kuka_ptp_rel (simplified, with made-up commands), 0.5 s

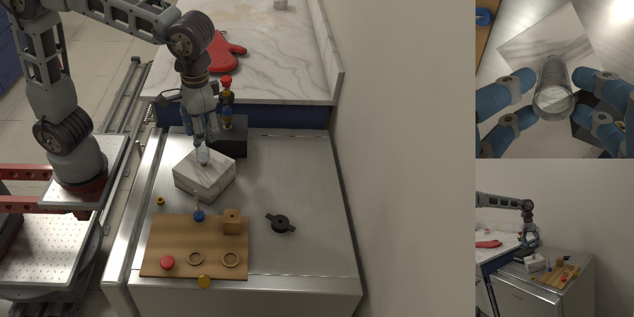R joints 19 6 97 0 77 -138, 756 -148 175, 0 0 -100, -49 87 0, 28, tips 19 -22 146, 18 22 146, -18 22 146, -18 -22 146. Torso joints 222. Base. Camera 872 -805 746, -3 71 -70, 100 4 0

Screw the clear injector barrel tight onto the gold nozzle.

GRIP(14.4)
SET_thumb({thumb_x -0.1, thumb_y 8.4, thumb_z 0.0})
SET_index({index_x 0.0, index_y -7.3, index_z 0.4})
SET_middle({middle_x 0.0, middle_y -7.0, middle_z 0.1})
SET_ring({ring_x 0.0, ring_y 7.6, ring_z -0.2})
